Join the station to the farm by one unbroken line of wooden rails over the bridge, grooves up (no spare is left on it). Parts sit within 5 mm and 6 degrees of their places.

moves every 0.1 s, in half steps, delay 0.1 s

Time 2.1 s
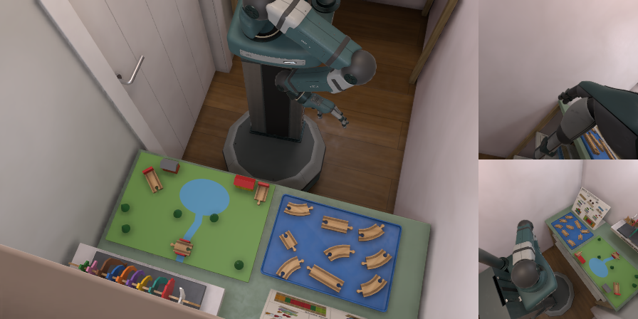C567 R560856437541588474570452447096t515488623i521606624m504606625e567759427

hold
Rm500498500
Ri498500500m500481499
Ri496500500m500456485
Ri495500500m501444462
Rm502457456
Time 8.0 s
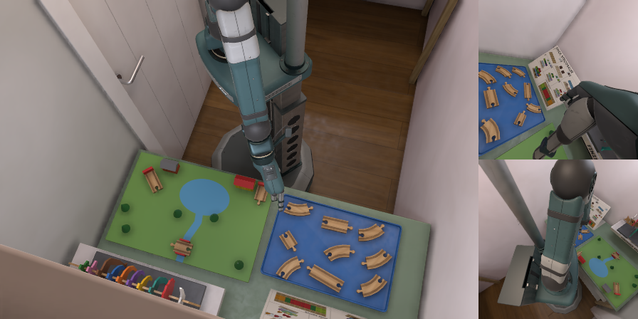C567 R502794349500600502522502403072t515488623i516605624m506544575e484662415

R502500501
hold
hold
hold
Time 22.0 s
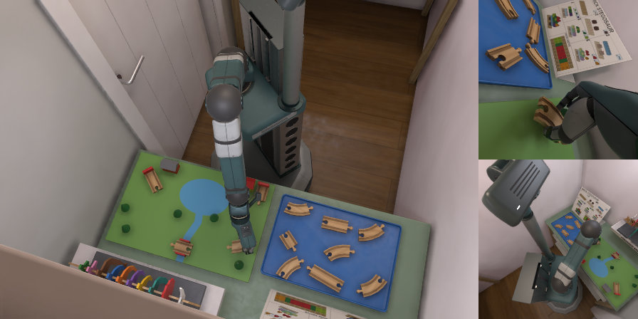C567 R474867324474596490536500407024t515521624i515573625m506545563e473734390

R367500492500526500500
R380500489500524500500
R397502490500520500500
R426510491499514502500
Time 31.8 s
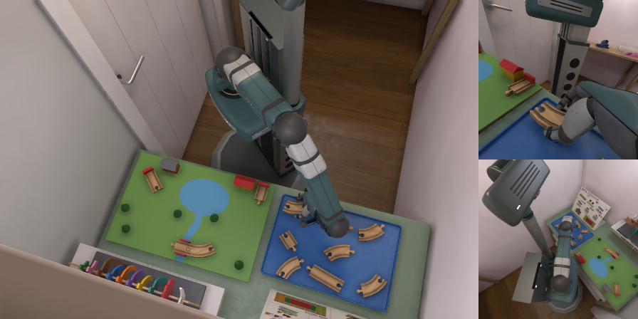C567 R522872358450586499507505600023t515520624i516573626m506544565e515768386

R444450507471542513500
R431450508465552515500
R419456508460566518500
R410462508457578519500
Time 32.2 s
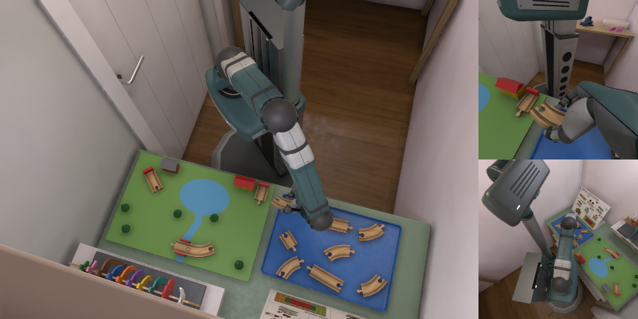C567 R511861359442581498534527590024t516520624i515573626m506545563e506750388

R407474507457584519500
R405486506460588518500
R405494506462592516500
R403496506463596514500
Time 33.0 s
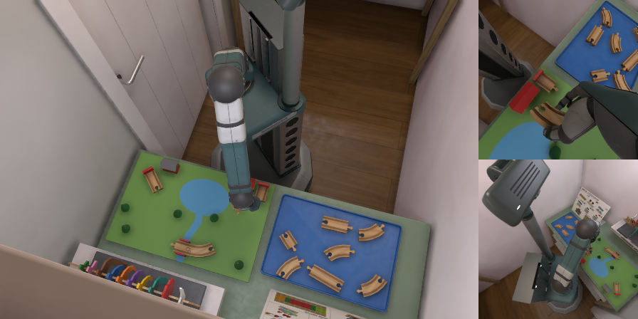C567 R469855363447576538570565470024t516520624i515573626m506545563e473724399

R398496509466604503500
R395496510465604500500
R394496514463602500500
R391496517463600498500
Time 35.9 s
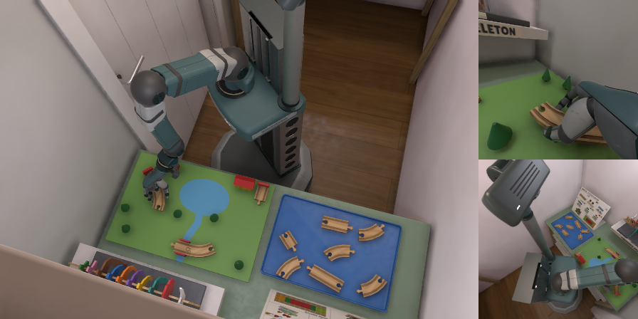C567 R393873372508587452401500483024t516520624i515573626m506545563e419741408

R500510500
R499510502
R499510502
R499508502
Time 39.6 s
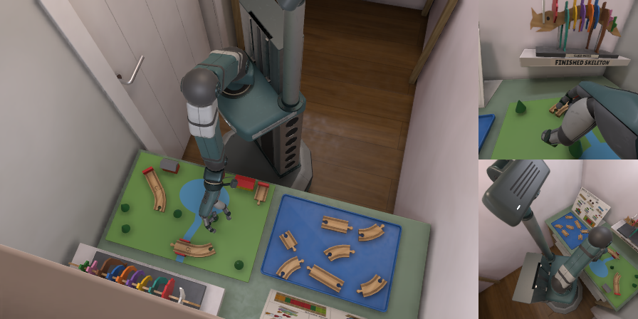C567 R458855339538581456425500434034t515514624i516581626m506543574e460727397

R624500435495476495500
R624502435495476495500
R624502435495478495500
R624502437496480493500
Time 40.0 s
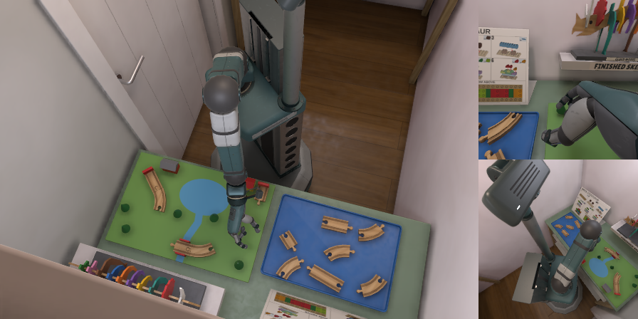C567 R484854326549578461438500421034t515514624i516581626m506543574e473730393

R624500437496482493500
R622502437498482493500
R622504437498484493500
R619510438498484493500
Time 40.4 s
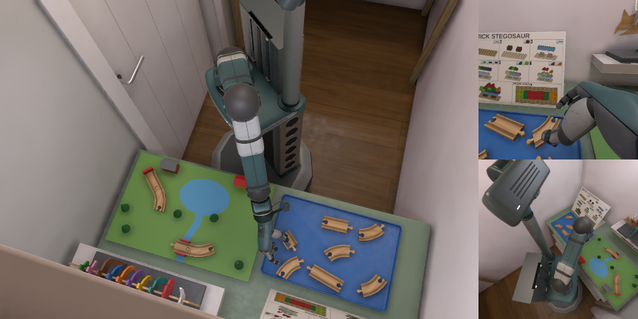C567 R510855313557575467450500413034t515514624i516581626m506543574e485736390

R612518442497486495500
R593534451497490495500
R571548462497492495500
R544554477
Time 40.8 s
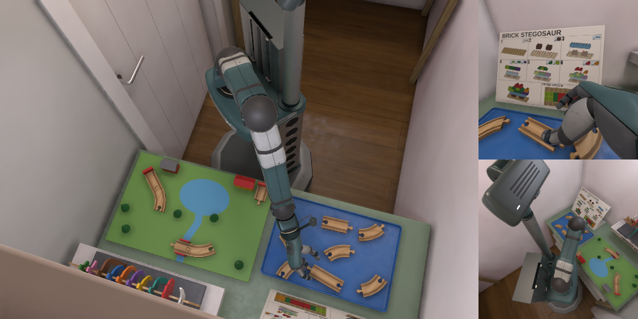C567 R532857302562573472458501409034t515514624i516581626m506543574e496747386

R522554489
R505544495
R501532498
R498516499
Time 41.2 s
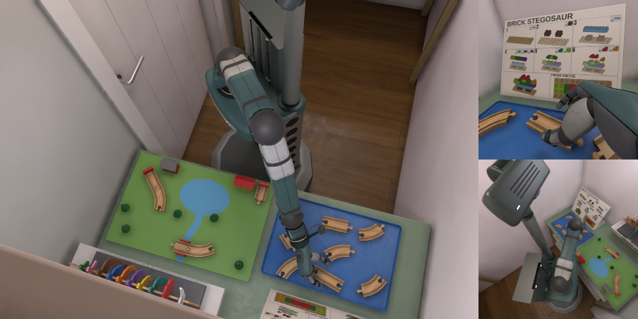C567 R540869298565572474461501408034t515514624i516581626m506543574e500758382

hold
hold
R500500500500500500500
hold
R499504502
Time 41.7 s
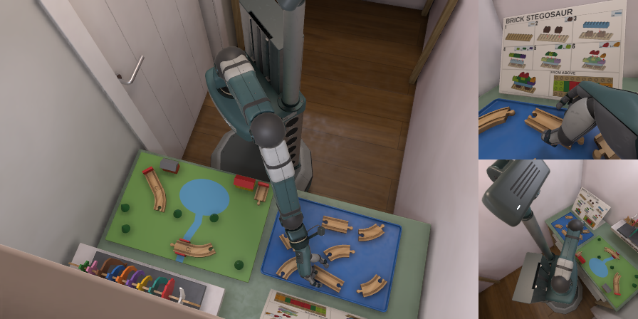C567 R540871298565571473461501408034t515514624i516581626m506543574e500760381

R499508502
R499516502
R499520502
R500520500
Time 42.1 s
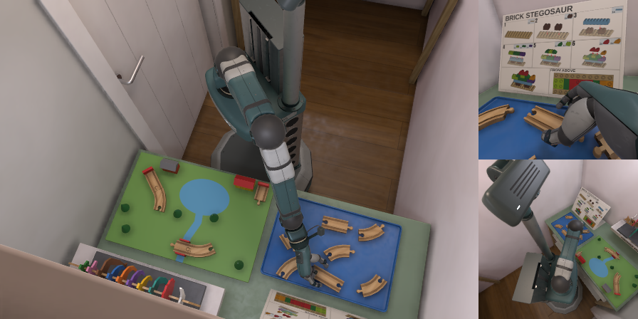C567 R540874298565572473461501408034t515514624i516581626m506543574e500761381

R500520500
R500518500
R500512500
hold
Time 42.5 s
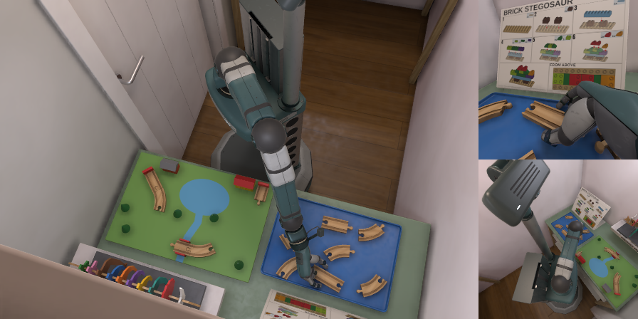C567 R540878298565571473461501408034t515514624i516581626m506543574e500765380

hold
Rt500505500i500495500
hold
Ri499495500
Rt499504500i499495500
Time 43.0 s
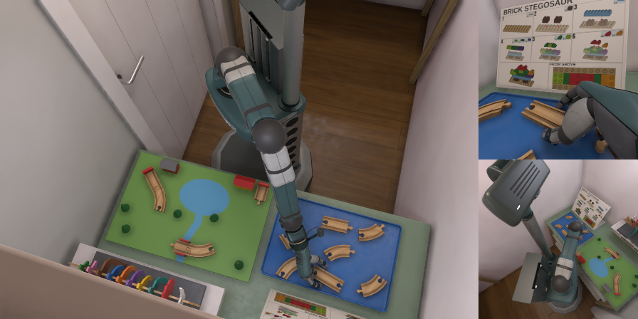C567 R540878298565571473461501408029t516517625i516578626m506543574e500765379

Rt499504500i499494500
Rt500504500i500494500
Rt500502499i500496499
Rm500500498
Rm500500497
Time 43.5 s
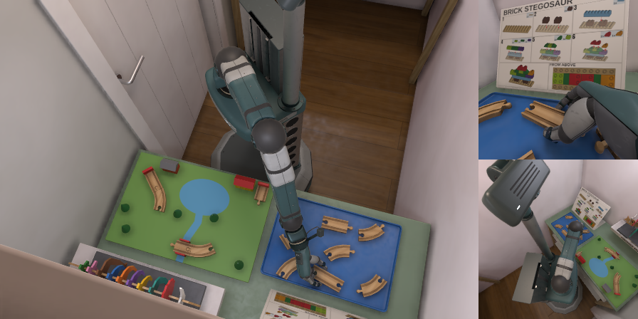C567 R540878298565571473461501408025t515519625i515575626m506543574e500765379

hold
hold
R500500500503496505500
R502498499506492514500
R507498496510484524500
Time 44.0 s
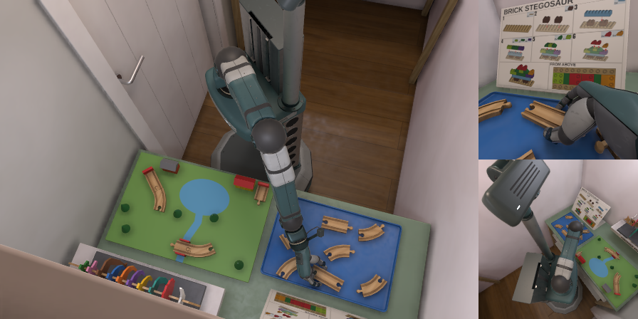C567 R540878298564572474462501408025t515519624i515574625m506543571e500765380

R512496495512476532500
R519496493511466541500
R526496491508458544500
R532498488505450547500
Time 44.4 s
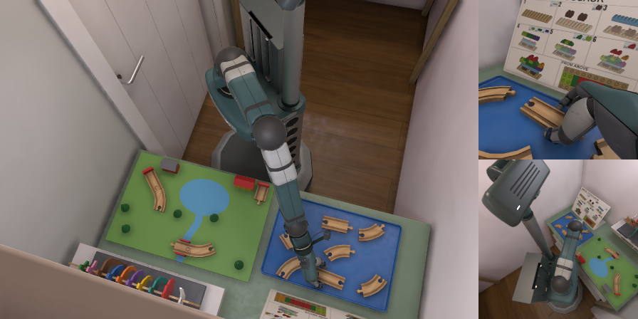C567 R542878297548587490478501402026t515518624i515574625m506543571e501763380

R537498488501444548500
R538498490495438546500
R539498494491434545500
R532498499486434544500
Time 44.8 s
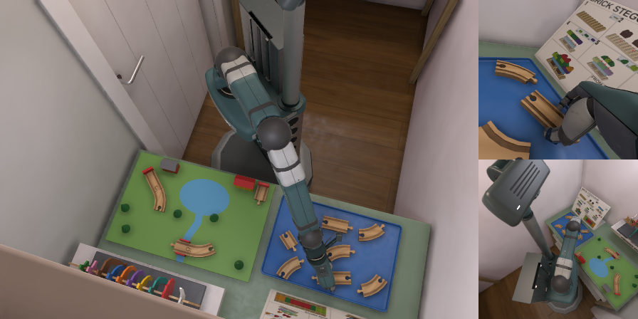C567 R548878295516599503519500402026t515518624i515574625m506543571e505767381

R520500502480434540500
R513502504475438537500
R509502507472442534500
R506502510469446531500
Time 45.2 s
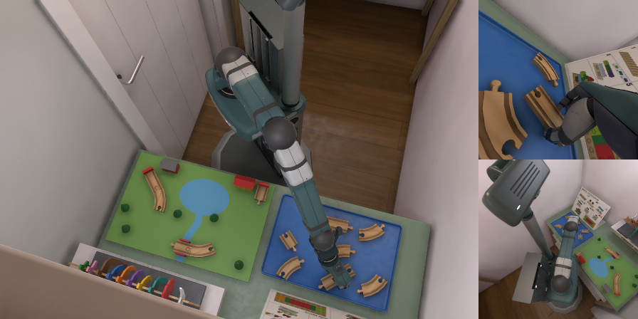C567 R552878295486598489563500422025t515518624i515574625m506543571e508769382

R504504509467452528500
R502504509469460522500
R500504506472470517500
R499504504480480513500
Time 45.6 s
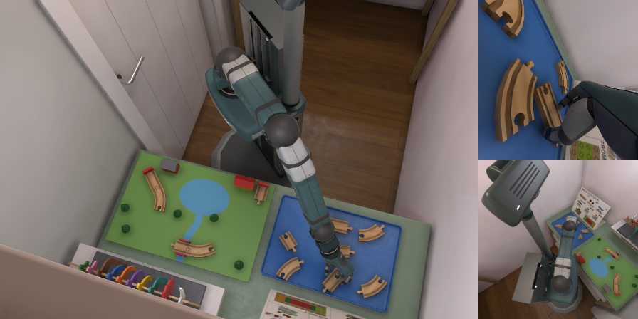C567 R552878295476590463584501446026t516518624i515574625m506543571e510766383

R499502502485486508500
hold
hold
hold
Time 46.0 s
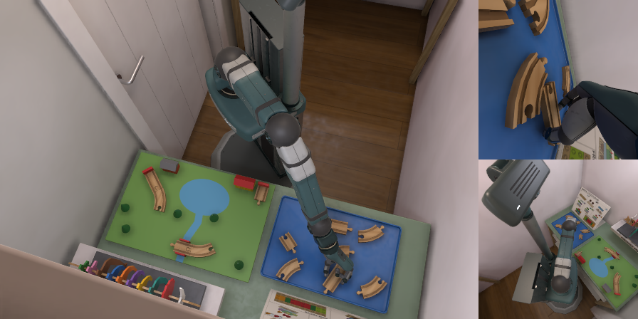C567 R552878296475581447591501459026t516518624i515574625m506543571e510766384

hold
R504502499495496503500
R505502497488492505500
R507502498484488506500
R507504498479486509500
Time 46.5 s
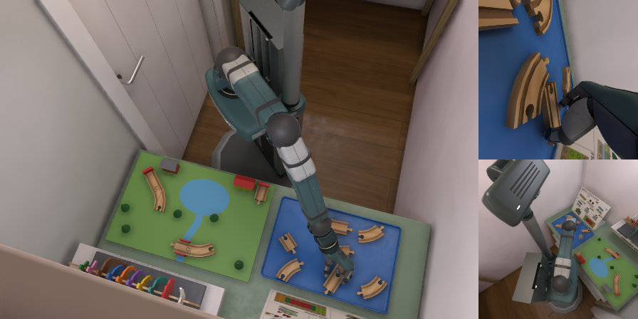C567 R552878295475579443592501461026t516518624i515574625m506543571e510767384

R504504499481486507500
R501502502486490506500
R501502502491494502500
hold
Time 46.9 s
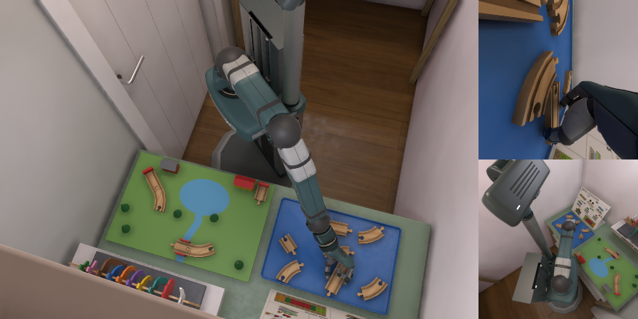C567 R553878294477569432595501470026t516518624i515574625m506543571e511768384

R500500500500500500500
hold
Rt498505500i501496500m500500499
Rt499509499i502492499m500500498
Rt499514498i502487498m500500497
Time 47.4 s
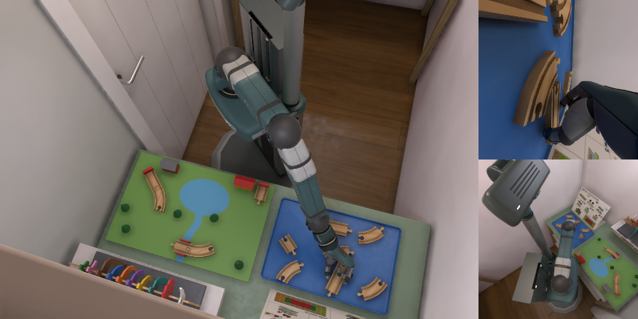C567 R553878294478568430595501470026t515518624i515574625m506543571e511769384

Rm500500497
Ri501486497m500500497
R502492501m500500497
R499482502m500500497
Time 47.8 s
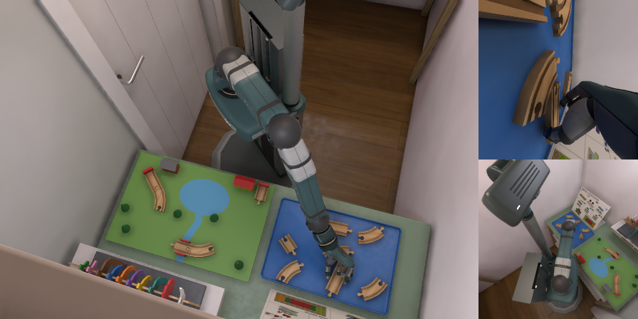C567 R553878295478568430595501470024t515519624i515573625m506544568e511768384

R492468506t500512498i501489498m500500497
R482460514500502500500t501508499i501493499m500501498
R458462530500504500500t501506499i500495499
R433468546500506500500m500501500
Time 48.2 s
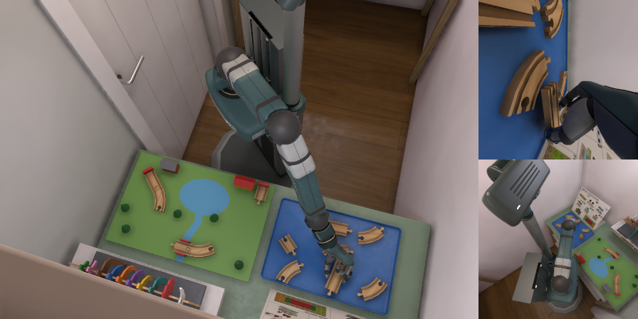C567 R551872296477568431595501470024t514519624i515573625m506544564e510762385

R407480559500510500500t501507499i500493499m500500501
R386492566500514500500t501509499i501492499
R378498565500516500500t501510499i501490499m500500499
R374500562500518500500t502511498i502489498
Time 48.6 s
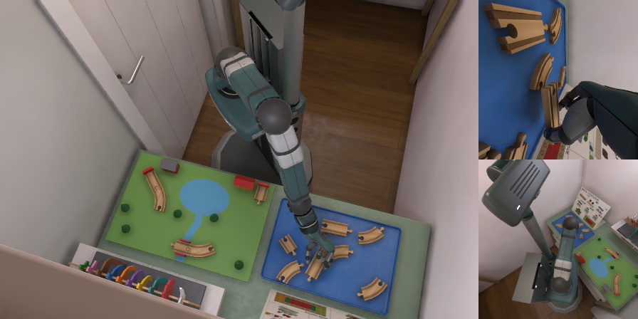C567 R533868308473568432593500463025t514519624i515573625m506544564e503750387

R374500558502520501500t502512498i502488498
R375500552502522501500t502514497i502487497
R375500544500522500500
R377502538500524500500
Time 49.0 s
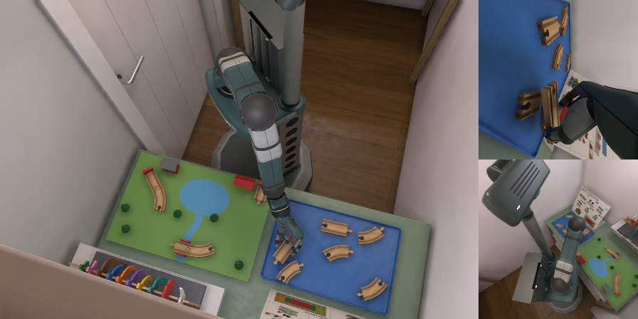C567 R507867321464569437587500451025t515519624i516573625m506545563e493743387

R379500530500524500500
R381500525500526500500
R382500519500526500500
R386500514500524500500
